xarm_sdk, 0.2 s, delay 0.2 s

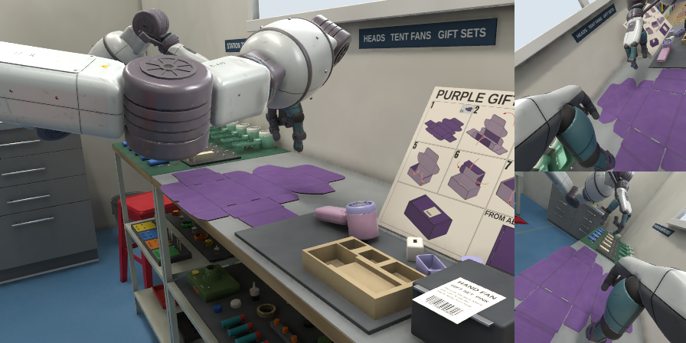R 846 -152 150, 0 7 -100, 0 100 7, 51, tips 21 7 153, 22 101 150, 8 55 93. L 768 188 217, 1 -1 -100, -87 49 -2, 51, tips 21 -6 154, 22 -100 150, 9 -54 93. Base. Camera 283 -1086 368, 44 86 -26, 88 -47 -6
right.set_servo_cartesian([845.9, -151.7, 150.2, 176.2, -0.2, 179.7])
right.set_gripper_position(362)
right.move_thumb(21.0, 6.5, 153.1)
right.move_index(21.5, 100.6, 150.3)
right.move_middle(8.1, 54.5, 93.0)
left.set_servo_cartesian([768.4, 187.8, 217.2, -179.0, -0.4, -119.6])
left.set_gripper_position(366)
left.move_thumb(21.4, -5.7, 153.5)
left.move_index(21.7, -100.1, 150.0)
left.move_middle(8.7, -54.4, 92.8)
base.move(0.0, 0.0, 0.0)

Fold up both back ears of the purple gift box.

right.set_servo_cartesian([846.0, -151.8, 150.1, 176.1, -0.2, 179.7])
right.set_gripper_position(230)
right.move_thumb(22.6, 23.5, 152.5)
right.move_index(23.9, 87.7, 142.8)
right.move_middle(8.1, 54.5, 90.0)
left.set_servo_cartesian([791.6, 174.8, 196.3, -178.1, -0.5, -137.0])
left.set_gripper_position(260)
left.move_thumb(21.8, -18.6, 153.1)
left.move_index(23.0, -91.1, 143.6)
left.move_middle(8.7, -54.4, 90.8)
